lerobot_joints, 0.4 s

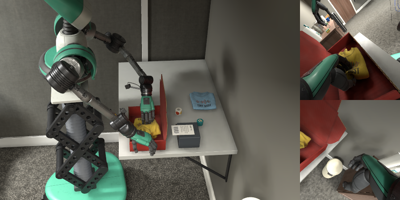R joints 22 123 -70 130 8 -11 98, 286 -458 159, 0 0 -100, 100 -10 0, 50, tips 15 14 125, 21 79 125, 4 79 125, -13 80 121, -28 82 109. L joints 56 18 -88 86 78 -47 -38, 350 -110 40, 0 0 -100, 14 99 -1, 32, tips 15 -24 124, 21 -71 126, 4 -71 125, -13 -70 122, -28 -72 110. Torso joints 342. Base. Camera 87 -1654 1381, 15 78 -61, 98 -19 0
{"right_j1.pos": 22.5, "right_j2.pos": 123.4, "right_j3.pos": -69.5, "right_j4.pos": 129.9, "right_j5.pos": 7.5, "right_j6.pos": -11.3, "right_j7.pos": 98.2, "right_grip.pos": 52, "right_thumb_x.pos": 14.8, "right_thumb_y.pos": 14.3, "right_thumb_z.pos": 124.5, "right_index_x.pos": 21.0, "right_index_y.pos": 79.0, "right_index_z.pos": 125.3, "right_middle_x.pos": 4.3, "right_middle_y.pos": 79.2, "right_middle_z.pos": 125.0, "right_ring_x.pos": -12.9, "right_ring_y.pos": 80.2, "right_ring_z.pos": 121.5, "right_little_x.pos": -27.5, "right_little_y.pos": 81.6, "right_little_z.pos": 109.4, "left_j1.pos": 55.9, "left_j2.pos": 18.4, "left_j3.pos": -88.2, "left_j4.pos": 86.3, "left_j5.pos": 78.2, "left_j6.pos": -46.7, "left_j7.pos": -37.8, "left_grip.pos": 33, "left_thumb_x.pos": 15.0, "left_thumb_y.pos": -23.9, "left_thumb_z.pos": 124.1, "left_index_x.pos": 20.7, "left_index_y.pos": -70.9, "left_index_z.pos": 125.6, "left_middle_x.pos": 3.5, "left_middle_y.pos": -70.8, "left_middle_z.pos": 125.0, "left_ring_x.pos": -12.7, "left_ring_y.pos": -69.7, "left_ring_z.pos": 121.7, "left_little_x.pos": -27.6, "left_little_y.pos": -72.1, "left_little_z.pos": 109.6, "t1.pos": 341.7, "forward.pos": 0.0, "left.pos": 0.0, "turn_left.pos": 0.0}

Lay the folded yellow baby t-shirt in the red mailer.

{"right_j1.pos": 22.5, "right_j2.pos": 123.1, "right_j3.pos": -69.6, "right_j4.pos": 129.8, "right_j5.pos": 7.4, "right_j6.pos": -11.4, "right_j7.pos": 98.1, "right_grip.pos": 52, "right_thumb_x.pos": 14.8, "right_thumb_y.pos": 14.4, "right_thumb_z.pos": 124.5, "right_index_x.pos": 20.9, "right_index_y.pos": 79.0, "right_index_z.pos": 125.2, "right_middle_x.pos": 4.6, "right_middle_y.pos": 79.3, "right_middle_z.pos": 124.9, "right_ring_x.pos": -12.9, "right_ring_y.pos": 80.2, "right_ring_z.pos": 121.4, "right_little_x.pos": -27.9, "right_little_y.pos": 81.8, "right_little_z.pos": 109.6, "left_j1.pos": 58.6, "left_j2.pos": 19.4, "left_j3.pos": -88.2, "left_j4.pos": 89.6, "left_j5.pos": 78.8, "left_j6.pos": -48.1, "left_j7.pos": -34.7, "left_grip.pos": 32, "left_thumb_x.pos": 15.1, "left_thumb_y.pos": -23.6, "left_thumb_z.pos": 123.8, "left_index_x.pos": 20.7, "left_index_y.pos": -69.7, "left_index_z.pos": 125.7, "left_middle_x.pos": 3.5, "left_middle_y.pos": -70.0, "left_middle_z.pos": 124.8, "left_ring_x.pos": -12.6, "left_ring_y.pos": -69.1, "left_ring_z.pos": 121.2, "left_little_x.pos": -27.5, "left_little_y.pos": -72.3, "left_little_z.pos": 109.6, "t1.pos": 343.0, "forward.pos": 0.1, "left.pos": -0.2, "turn_left.pos": 0.0}
